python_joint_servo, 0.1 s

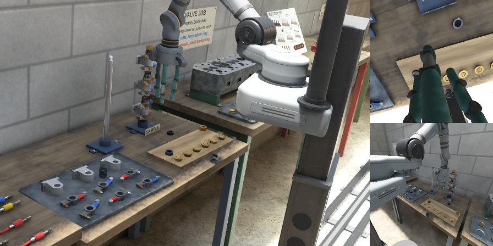R joints 35 -20 44 114 -6 24 -35, 519 -183 193, 0 0 -100, 23 -97 0, 52. Torso joints 835. Base. Camera -172 1478 812, 31 -87 -37, -92 -38 12
arm.servo_j([0.618, -0.347, 0.776, 1.997, -0.105, 0.423, -0.614])
arm.gripper.move(0.052)
torso.move(0.835)
base.move(0.000, 0.000, 0.000)

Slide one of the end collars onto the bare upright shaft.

arm.servo_j([0.684, -0.311, 0.888, 1.905, -0.095, 0.399, -0.739])
